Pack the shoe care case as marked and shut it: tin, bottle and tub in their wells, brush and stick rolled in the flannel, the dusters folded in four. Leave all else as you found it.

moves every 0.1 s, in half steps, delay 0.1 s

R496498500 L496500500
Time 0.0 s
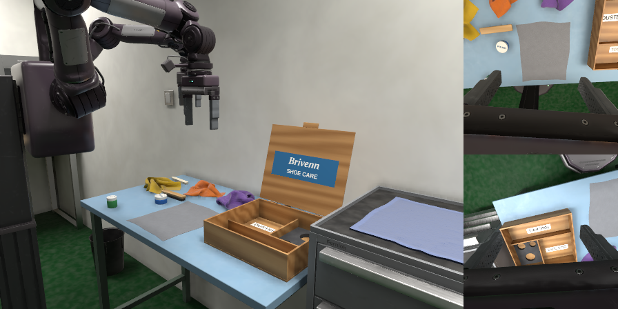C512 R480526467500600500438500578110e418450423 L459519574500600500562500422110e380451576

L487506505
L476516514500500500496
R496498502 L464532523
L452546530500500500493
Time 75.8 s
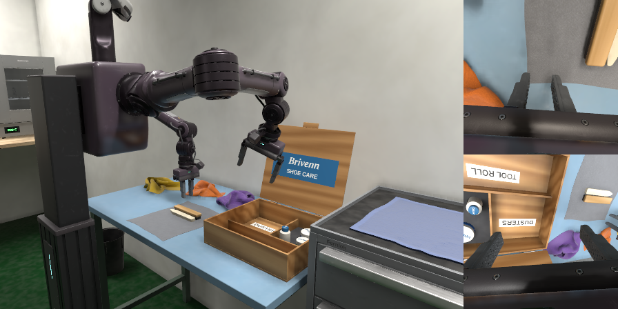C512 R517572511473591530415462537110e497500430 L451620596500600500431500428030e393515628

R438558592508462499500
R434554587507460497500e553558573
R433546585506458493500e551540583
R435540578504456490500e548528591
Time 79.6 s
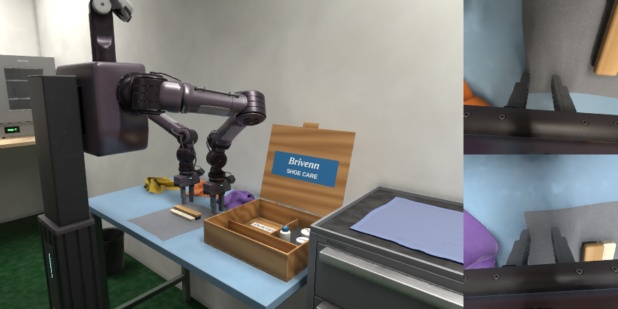C512 R485626562500600500431500427030e514516506 L451627596500600500431500428030e395520626

R498510501
hold
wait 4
R499496498
hold
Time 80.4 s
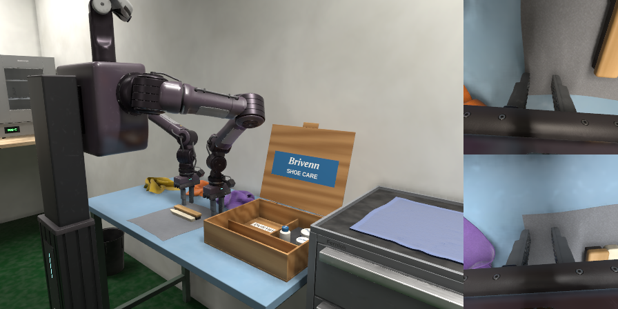C512 R485628563501600500431501427030e513518507 L451628596500600500431500428030e395520626

hold
hold
R498500501
R498502501 L498502501
R497504499
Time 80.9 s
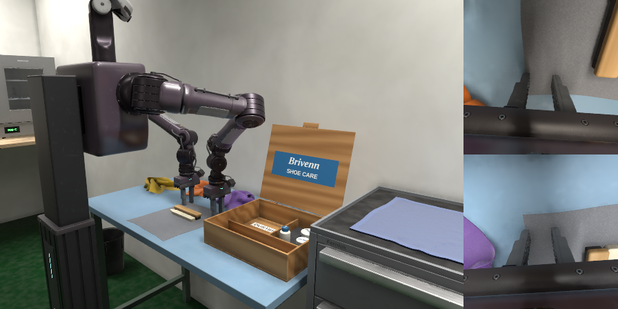C512 R485628563500600500431501427030e513518507 L451628596500600500431500428030e395520626

R499504498
R499504498
hold
R499504498500500500490 L497504499500500500490
R499504498500500500490 L497504499500500500490
R499504498500500500490 L497502499500500500490
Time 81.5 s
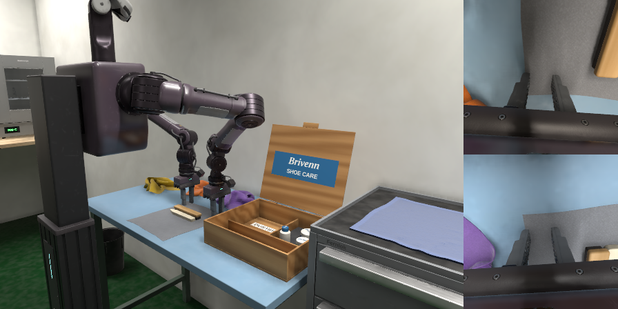C512 R485628563500600500431501427030e513518507 L451628596500600500431500428030e395520626

hold
R499502498500500500490 L500504500500500500490
R499502498500500500490 L500502500500500500490
R499504498500500500490 L498502501500500500490
hold
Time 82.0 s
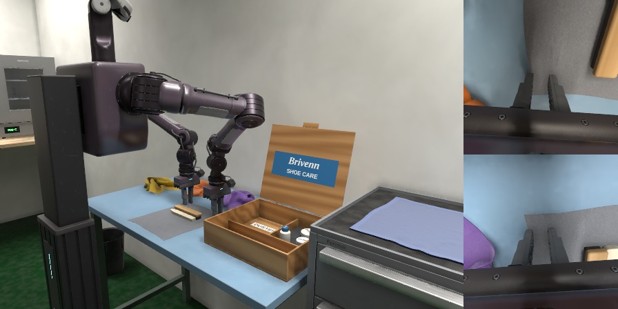C512 R485628563500600500431500427020e513518507 L451628596500600500431500428014e395520626

R499502498 L497502499500498500494
R499502498500500500494 L497504499500498500494
R499502498500500500495
R498504496
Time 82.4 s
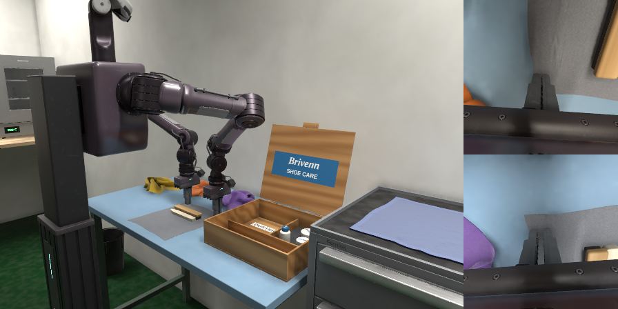C512 R485628563500600500431500427002e513518507 L451628596500600500431500427001e395520626

L497502499
hold
L497504499
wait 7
L497502499
hold
L497504499
R498502496
hold
R499504498500500500495
hold
hold
hold
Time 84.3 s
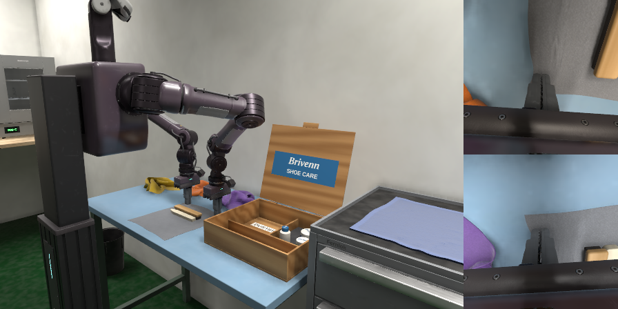C512 R485628563500600501431501427000e513518507 L451628596500600500431500427001e395520626

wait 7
R499502498
hold
R499504498
L497502499
hold
L497504499
hold
hold
hold
hold
R499502498
hold
R499504498
hold
hold
hold
R495488493 L493488494
R492472490497500499500 L490472491501502502500
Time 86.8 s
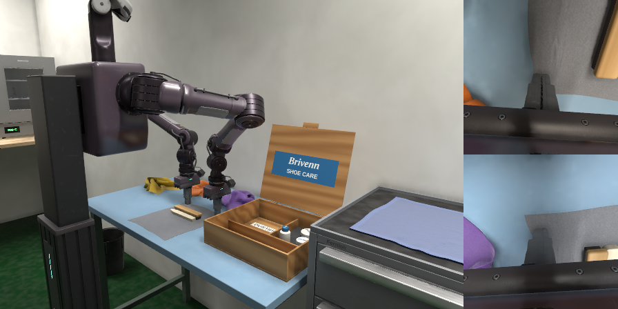C512 R485628562500600501431500427000e514518506 L451628596500600500431500427000e394520626

R490464491 L490462491
R490466491 L490466491
R495478493 L493478494
hold
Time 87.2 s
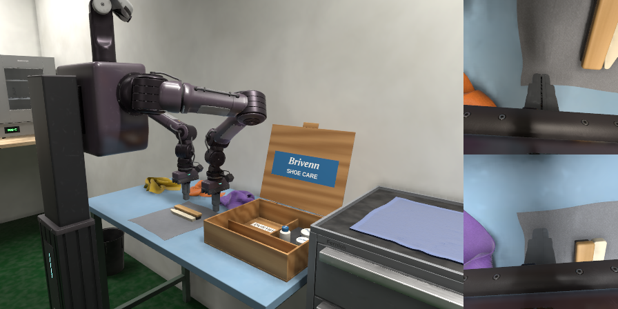C512 R484621561501600500431500427000e515515505 L449621594500600500431500428000e393517627

hold
hold
hold
hold
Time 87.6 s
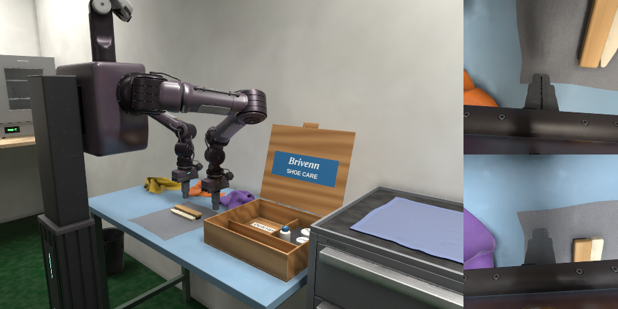C512 R484621561500600500431500427000e515515505 L449620594499600500431500428000e393517627

hold
R497498497
hold
hold
R498500501
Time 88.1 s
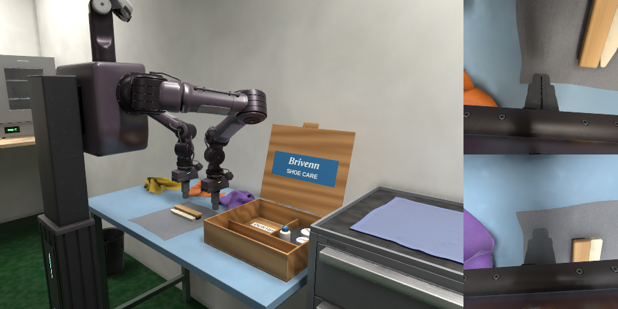C512 R484620561501600500431500427000e515515505 L449620594499600500431500428000e393517627

hold
R497500499500504500510 L500498500500496500507
R499498498500510500507 L500498500500490500500
R500498500500516500512 L499500498500484500512
R501500502500522500500 L499500498500478500500
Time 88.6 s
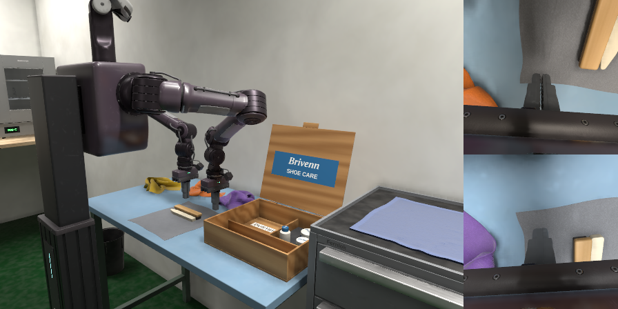C512 R484620561500600499426500433000e515515504 L449620594499600500436499423012e393518627

R499500503500526500521 L502500499500474500509
R500500504500528500500 L503500501501472497500
R501500502500530500520 L500500500501470497509
R500502500500532500500e500502500 L499502498500468500500
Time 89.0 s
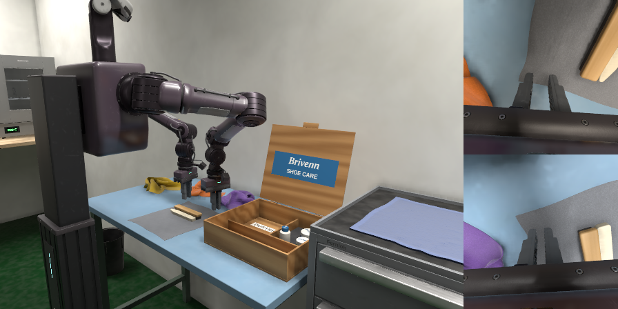C512 R484621562500600499413500450010e514517504 L450621594500600500454500411030e392520627

R501502502502532499529 L499502498500468500509
R499502503502530499500 L502502499500470500500e505506496
R498502501500530500513 L500504500500470500509
R500502500500530500500 L499504498500470500500
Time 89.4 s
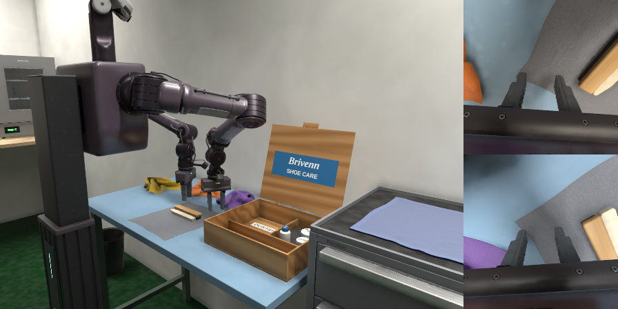C512 R484622562500600500404500472048e514518504 L451622594500600500477500403048e392521627

R499506498500530500509 L497504499500470500509
R500506500500530500500 L500504500500470500500
R498510501500526500500 L499510498500474500500
R497518499500516500503 L497518499500484500500
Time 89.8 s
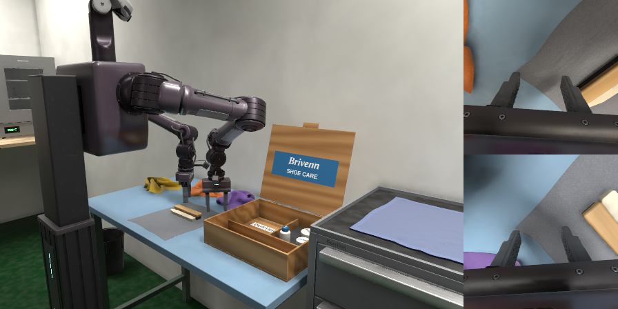C512 R485623562500600500400500492057e514520503 L451623594500600500497500400057e392523627

R497522499500508500500 L498522501501492497500
R497518499 L497520499
R497512499 L497512499500500500503
L499504498
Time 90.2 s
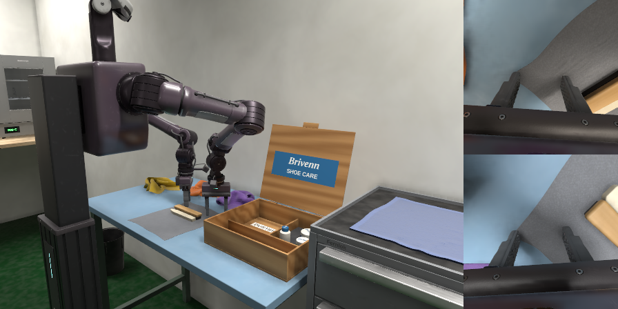C512 R484627562499600500400499498060e513523504 L451627594500600500503500400057e391526626

R499500498
hold
hold
hold
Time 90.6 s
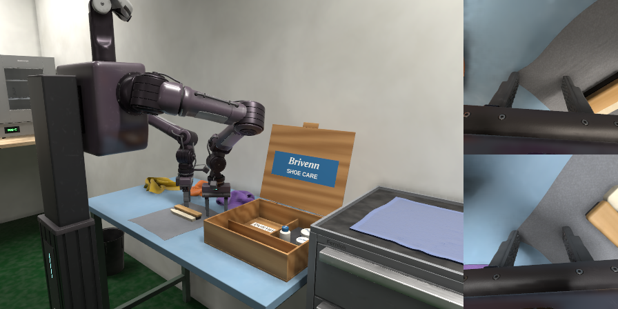C512 R484628562500600500400500498060e513523504 L451628594500600500503500400060e392527626

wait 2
R497502499 L497502499
R497504499 L497506499
L498506501
R499504498500500500490 L498508501500500500490
R499506498500500500490 L497508499500500500490
R499506498500500500490 L497506499500500500490
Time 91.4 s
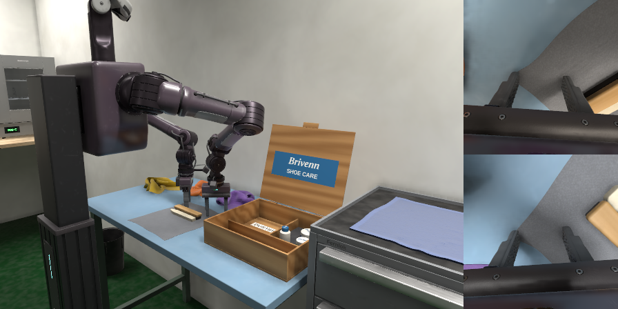C512 R484628562500600500400500498061e513524504 L451628594500600500502500400060e392527625

hold
L497506499500500500497
R498504496498500501497
hold
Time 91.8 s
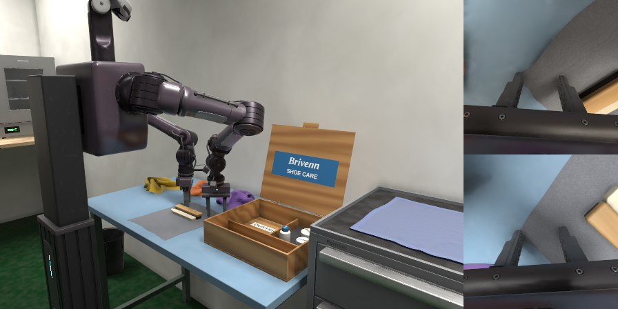C512 R484628562500600500400500498051e513524504 L451628594501600500503500400048e392527625

R499506498
R495506498500500500490 L497506497500500500490
R492506497500500500490 L498506494500500500490
R490504496500500500490 L496506491500500500490
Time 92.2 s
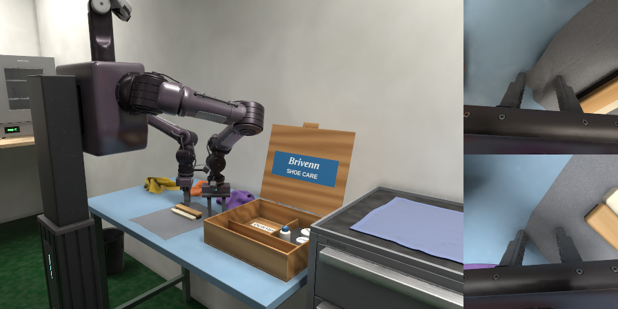C512 R484628563500600500400500498039e513524504 L451628594501600500503500400039e392527625

R486506497498500501490 L495506487500500500490
R488506496498500501490 L495504489501500502490
R486506497501500502490 L495506489498500501490
R487506494500500500490 L495506489500500500490
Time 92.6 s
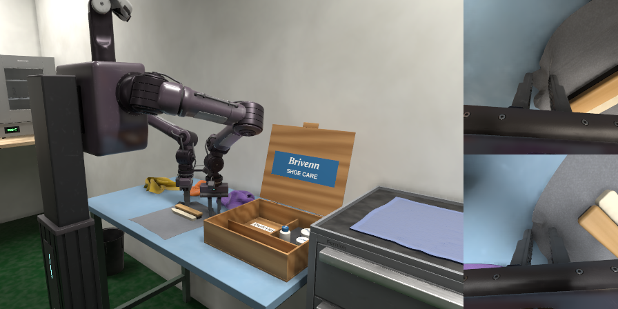C512 R482628563500600500400500498019e513524504 L451628592500600500503500400018e393528625

R485506495498500501491 L497506486500500500491
R486506497498500501495 L497506488500500500495
R486506497500500500495 L497506486498500501495
R488506496501500502495 L497506488498500501495
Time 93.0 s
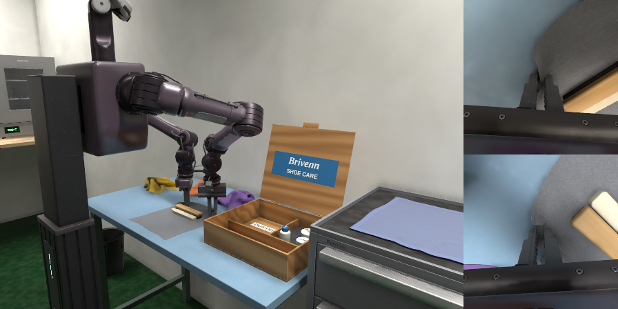C512 R480628563500600500400500498009e512525505 L451628590500600501503501400009e394528624

hold
hold
hold
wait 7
R497494493498498501500 L494494496
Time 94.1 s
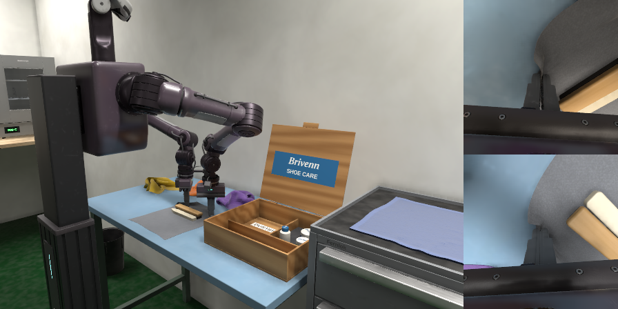C512 R479628563500600501400500498000e512525505 L451628589500600500503500400002e394528624

R496484491 L493482494
R498474494499500498500 L494472496
R495472493 L492472497
R496482495 L495484498
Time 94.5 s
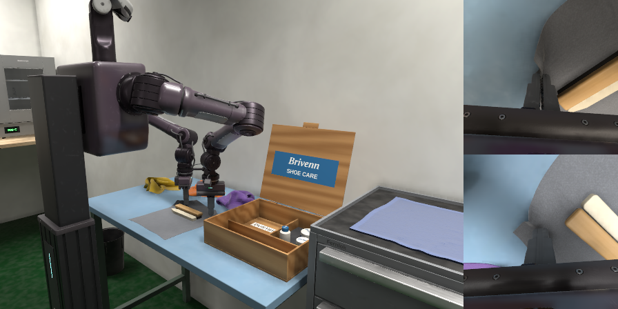C512 R479624561500600500400500497000e513523504 L450624589500600500503500400002e392526625

hold
hold
hold
hold
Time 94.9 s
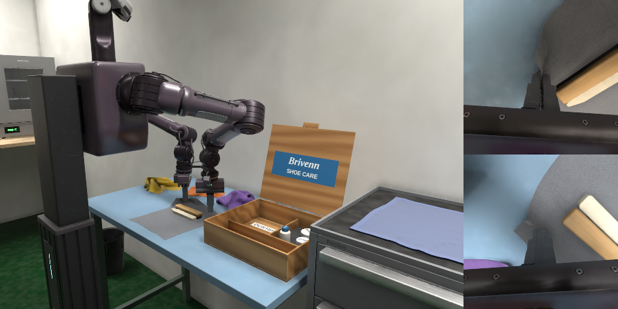C512 R479623561500600500400500498000e513523504 L450623589500600500503500400002e392526625

hold
R499498498500494500507
R500496496500486500511 L497498499
R504496494500482500500
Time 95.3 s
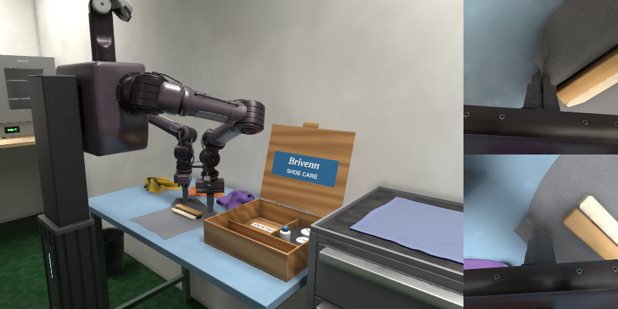C512 R479623561500600500400500494000e513522504 L450623588500600500503500400002e392526625

R504496494500478500519
R504496494500472500500
R503496492500470500511
R503496492500470500500
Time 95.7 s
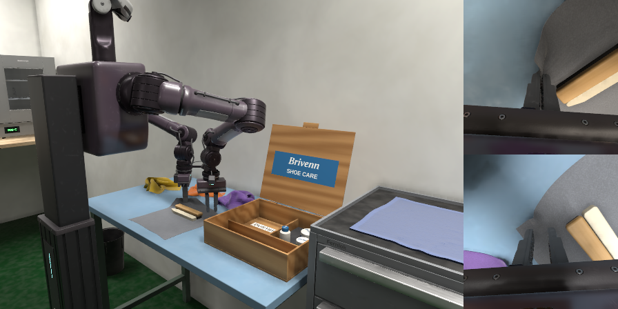C512 R480622560500600500402500478019e514521503 L450623588500600500503500400002e392526625

R503498492500470500509
R504498494500470500500e503488501
R502498495501472502508
R501500497500472500500
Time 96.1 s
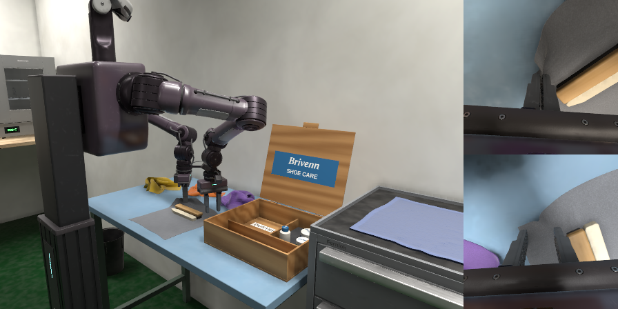C512 R481622558500600500410500456036e515519502 L450623588500600500503500400002e392526626

R500502496500474500500
R499514498500484500500
R499528498500494500500
R499528498
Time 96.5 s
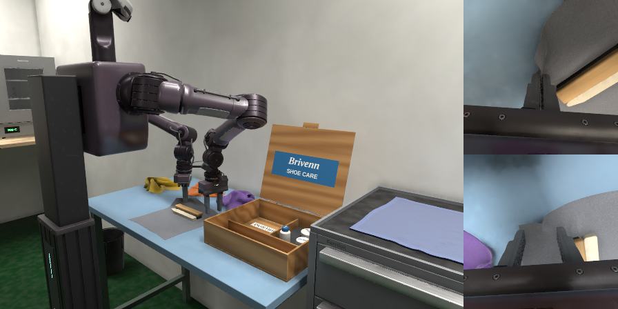C512 R482623558500600500419499441044e515519502 L450623589500600500503500400002e392526626

R499518498
hold
hold
hold
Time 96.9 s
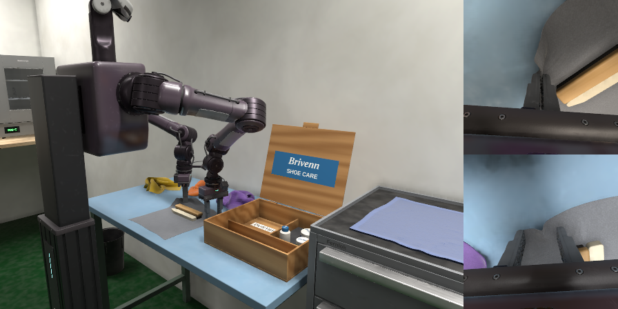C512 R482628558499600500420499440044e514521503 L450623589500600500503500400002e392526626

hold
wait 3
R500500500
R500502500
R497504499
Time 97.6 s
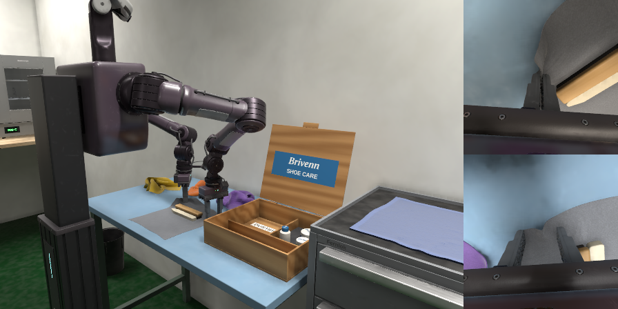C512 R482628558500600500420499440044e514521503 L450623589500600500503500400002e392526626

R497504499
R497504499500500500490
R497504499500500500490
R497504499498500501490
hold
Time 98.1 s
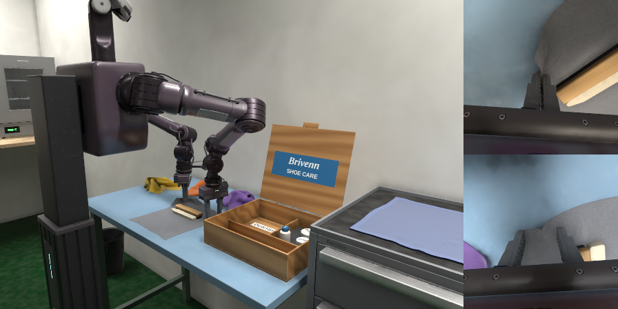C512 R482628558500600500420500440044e514521503 L450623588500600500503500400002e392526625

R497504497500500500490
R498504496500500500490
R498502496498500501490
R497502497498500501490
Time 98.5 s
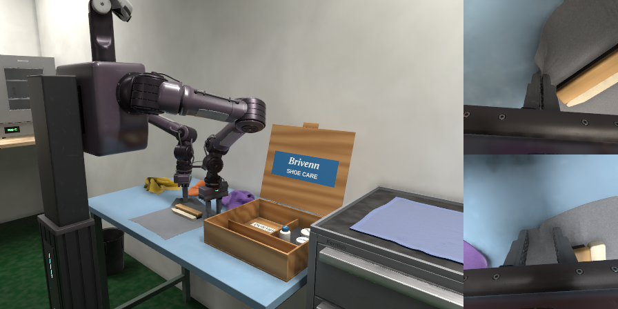C512 R482628558500600500420500440034e514521503 L450623588500600500503500400002e392526625

R497504497
R498504496500500500490
R498504496500500500490
R497504497498500501490
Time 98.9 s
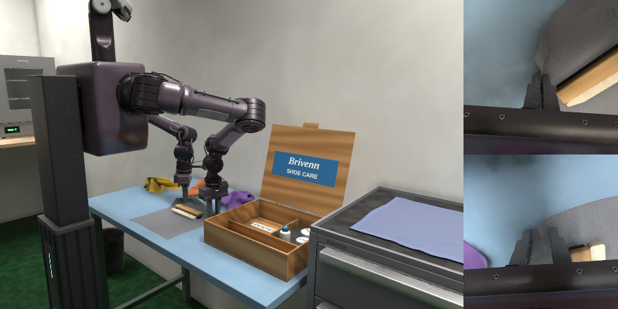C512 R482628558500600500420500440023e514521503 L450623589500600500503500400002e392526625

R497504497498500501492
R498504496500500500493
R498504496
R498504496500500500495
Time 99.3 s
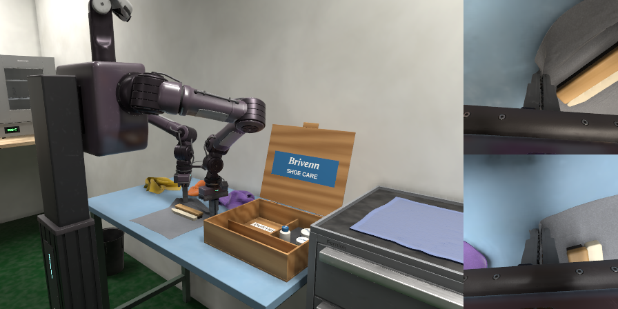C512 R482628558500600500420500440004e514521503 L450623589500600500503500400002e392526625

hold
hold
hold
R498504496498500501500
hold
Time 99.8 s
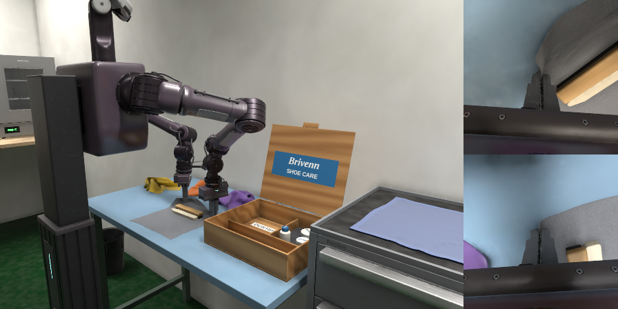C512 R482628558500600500420500440002e514521503 L450623589500600500503500400002e392526626

hold
R498498494500498500500 L497496499500506500500
R498492494 L493492499500514500500
R498486494500496500500 L491488499500520500500
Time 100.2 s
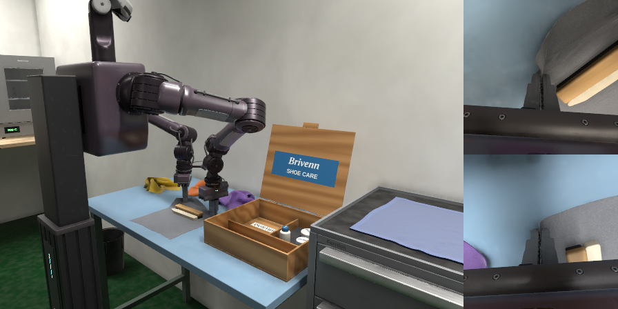C512 R482628558500600500420500440002e514521502 L450622588500600500501500400002e392526626

R495480493500494500500 L488486498500524500500
R494476491500494500500 L484484498500528500500
R494476490499494498500 L484486498500532500500
R493478488499492498500 L483488496501532502500
